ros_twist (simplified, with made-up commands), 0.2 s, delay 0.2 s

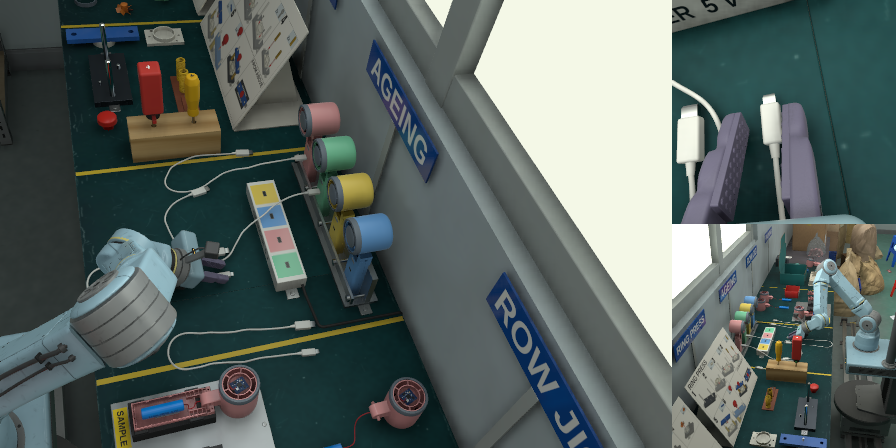R 517 175 17, 83 0 -55, -1 -100 -1, 23. Base. Camera 365 -483 1033, 31 56 -77, 94 -30 16

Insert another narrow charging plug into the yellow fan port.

twist: {linear: {x: 0.000, y: 0.000, z: 0.000}, angular: {x: -0.02, y: 0.01, z: 0.00}}
gripper: {position: 0.023}
cmd_vel: {linear: {x: 0.000, y: 0.000}, angular: {z: 0.00}}
